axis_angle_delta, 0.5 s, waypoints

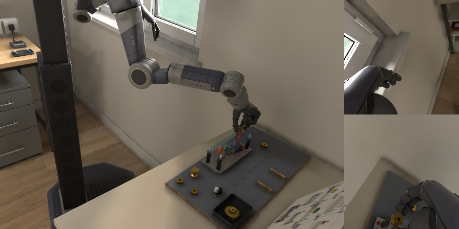R 472 -462 92, 0 0 -100, 98 20 0, 23, tips 14 27 125, 24 65 125, 6 66 126, -11 43 56, -22 42 51. L 315 178 253, -16 6 -98, -93 34 17, 96, tips 15 12 123, 21 -106 124, 4 -106 125, -13 -107 122, -28 -104 102. Base. Camera -163 -1141 671, 39 76 -53, 91 -41 8

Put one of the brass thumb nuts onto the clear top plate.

right position: 0.0 -0.1 -0.1; rotation: 0.02 -0.02 1.00 16.0; gripper: 1.4; thumb: 0.2 0.8 -0.2; index: 0.0 -0.4 -0.1; middle: 0.0 -0.4 -0.1; ring: 0.1 -0.3 1.0; little: 0.1 -0.3 0.9
left position: 0.0 0.0 0.0
base: 0.0 0.0 0.0
